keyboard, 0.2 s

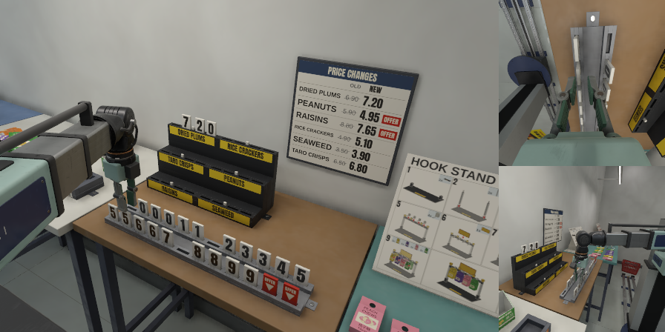R -295 524 763, 0 100 0, 50 0 87, 20. Base. Camera 612, 2 46 89, 100 -5 0

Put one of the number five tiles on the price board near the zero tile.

> a2 f15 s1
